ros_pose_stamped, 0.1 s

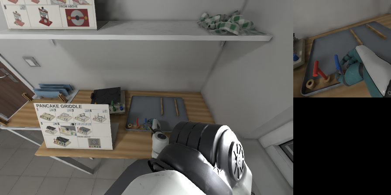R 291 -341 908, 73 10 -67, 14 -99 -1, 15, tips 15 26 124, 15 68 125, 6 43 74, -10 41 66, -21 39 60. Base. Head -49 46. Camera 41 -64 1556, 46 -52 -72, -75 -66 0
pose: {position: {x: 0.2914, y: -0.3415, z: 0.9081}, orientation: {x: -0.912, y: -0.061, z: -0.405, w: 0.030}}
gripper: {position: 0.0150}
thumb: {thumb_x: 0.0152, thumb_y: 0.0257, thumb_z: 0.1243}
index: {index_x: 0.0152, index_y: 0.0683, index_z: 0.1253}
middle: {middle_x: 0.0061, middle_y: 0.0431, middle_z: 0.0738}
ring: {ring_x: -0.0099, ring_y: 0.0408, ring_z: 0.0657}
little: {little_x: -0.0211, little_y: 0.0394, little_z: 0.0599}
base: {forward: 0.0000, left: 0.0000, turn_left: 0.000}
head: {pan: -0.850, tilt: 0.800}

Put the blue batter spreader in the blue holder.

pose: {position: {x: 0.2915, y: -0.3415, z: 0.9083}, orientation: {x: -0.912, y: -0.062, z: -0.405, w: 0.030}}
gripper: {position: 0.0082}
thumb: {thumb_x: 0.0152, thumb_y: 0.0307, thumb_z: 0.1243}
index: {index_x: 0.0152, index_y: 0.0643, index_z: 0.1253}
middle: {middle_x: 0.0059, middle_y: 0.0433, middle_z: 0.0736}
ring: {ring_x: -0.0099, ring_y: 0.0408, ring_z: 0.0648}
little: {little_x: -0.0217, little_y: 0.0395, little_z: 0.0595}
base: {forward: 0.0000, left: 0.0001, turn_left: -0.001}
